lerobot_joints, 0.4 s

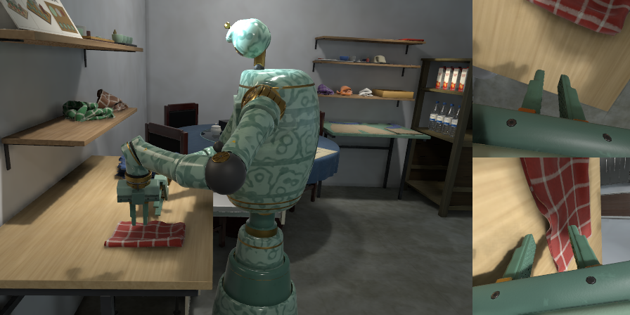R joints 23 22 -43 89 96 -67 41, 398 0 845, 1 82 -57, 0 57 82, 45. L joints 40 65 -48 116 104 -101 -6, 391 311 944, 3 -14 -99, -98 -18 0, 20. Torso joints 391. Base. Camera 162 1264 1397, -4 -96 -26, -100 3 5
{"right_j1.pos": 23.0, "right_j2.pos": 22.2, "right_j3.pos": -43.2, "right_j4.pos": 89.2, "right_j5.pos": 95.7, "right_j6.pos": -66.8, "right_j7.pos": 41.4, "right_grip.pos": 41, "left_j1.pos": 40.1, "left_j2.pos": 64.9, "left_j3.pos": -47.8, "left_j4.pos": 115.6, "left_j5.pos": 103.7, "left_j6.pos": -100.9, "left_j7.pos": -6.0, "left_grip.pos": 18, "t1.pos": 391.1, "forward.pos": 0.0, "left.pos": 0.0, "turn_left.pos": 0.0}

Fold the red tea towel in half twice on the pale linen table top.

{"right_j1.pos": 22.6, "right_j2.pos": 19.8, "right_j3.pos": -44.4, "right_j4.pos": 88.0, "right_j5.pos": 92.8, "right_j6.pos": -65.2, "right_j7.pos": 41.6, "right_grip.pos": 38, "left_j1.pos": 40.2, "left_j2.pos": 64.8, "left_j3.pos": -47.8, "left_j4.pos": 115.6, "left_j5.pos": 103.7, "left_j6.pos": -100.9, "left_j7.pos": -6.0, "left_grip.pos": 18, "t1.pos": 391.1, "forward.pos": 0.0, "left.pos": 0.1, "turn_left.pos": 0.0}
